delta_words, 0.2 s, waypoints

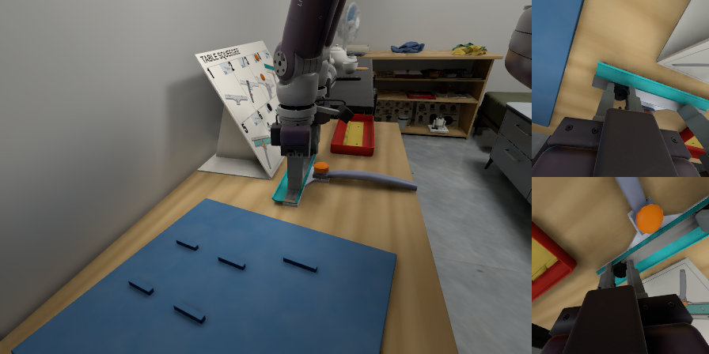R 95 280 634, 0 100 0, -68 0 -73, 24. L 49 280 492, 0 100 1, 14 -1 99, 24. Base. Camera 314, -2 48 87, 100 4 0

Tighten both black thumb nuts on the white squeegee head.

R right 0 cw 27 close 6 L right 0 cw 27 tipleft 1 close 5 B500500500
